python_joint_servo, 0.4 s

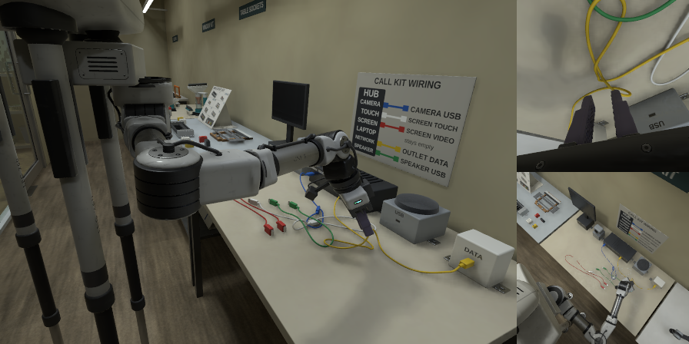R joints 85 87 -92 116 67 -69 48, 735 -224 66, 46 -10 -88, 23 97 1, 22. Torso joints 606. Base. Camera 331 -759 425, 23 91 -34, 97 -24 2
arm.servo_j([1.486, 1.523, -1.602, 2.021, 1.169, -1.213, 0.830])
arm.gripper.move(0.022)
torso.move(0.606)
base.move(0.000, 0.000, 0.000)

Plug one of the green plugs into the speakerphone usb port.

arm.servo_j([1.492, 1.553, -1.556, 2.026, 1.232, -1.225, 0.748])
